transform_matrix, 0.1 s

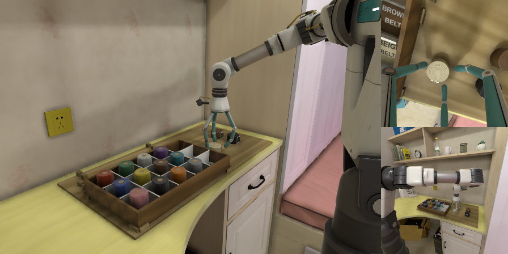R 383 -532 42, 0 0 -100, -54 -84 0, 68, tips 0 -54 200, 29 17 200, -30 17 200. Base. Camera 199 515 494, 26 -91 -34, -96 -28 0
matrix: 0.841 -0.541 0.002 0.383 -0.541 -0.841 -0.001 -0.532 0.003 0.000 -1.000 0.042; gripper: 0.068; thumb: 0.000 -0.054 0.200; index: 0.029 0.017 0.200; middle: -0.030 0.017 0.200
base: 0.000 0.000 0.000

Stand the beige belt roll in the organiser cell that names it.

gripper: 0.062; thumb: 0.000 -0.055 0.199; index: 0.025 0.014 0.200; middle: -0.025 0.015 0.200
